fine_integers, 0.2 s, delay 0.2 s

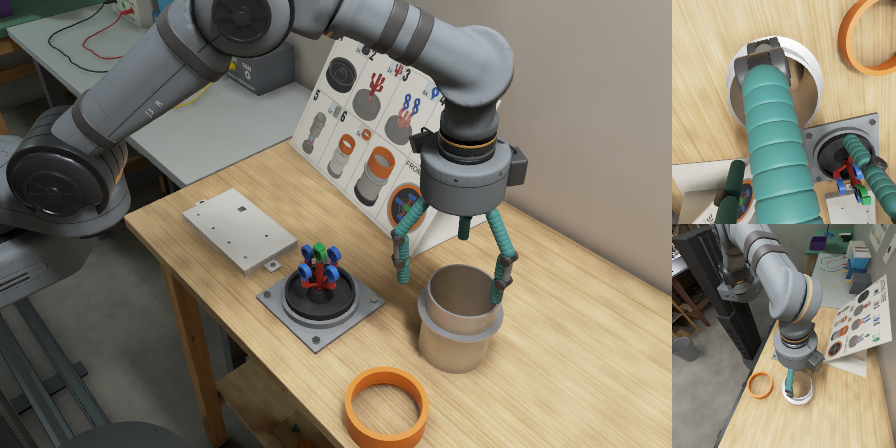R 495 -433 1005, 5 -4 -100, -87 -49 -3, 124. Base. Camera 6 -742 1575, 50 56 -66, 75 -66 1
49471,-43273,100455,26977,-15875,1032,12411,0,0,0

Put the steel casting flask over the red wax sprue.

50328,-45119,99476,27108,-15950,-21,12800,2,0,0
